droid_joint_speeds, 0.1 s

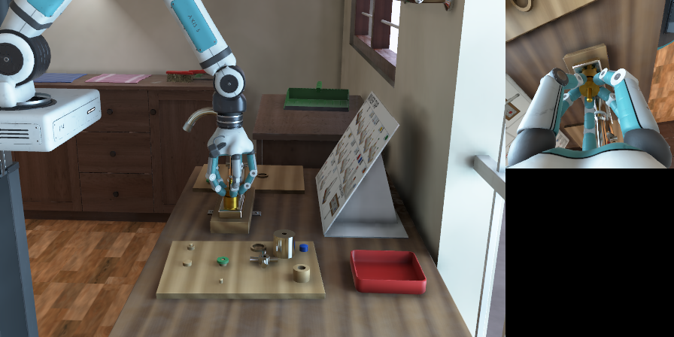R joints -6 33 118 0 30 -106, 518 53 896, 0 0 -100, -37 93 0, 26, tips 0 -22 146, 21 -6 146, 12 17 146, -13 17 146, -21 -7 146. Torso joints 736. Base. Camera 678 -1242 1352, -8 95 -30, 100 8 0

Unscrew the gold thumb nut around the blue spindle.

[0.00, 0.01, -0.01, 0.00, 0.03, -1.94, 0.93, 0.000, 0.000, 0.000, 0.000, 0.000, 0.000, 0.000, 0.000, 0.000, 0.000, 0.000, 0.000, 0.000, 0.000, 0.000, 0.000, 0.000, 0.000, 0.00]
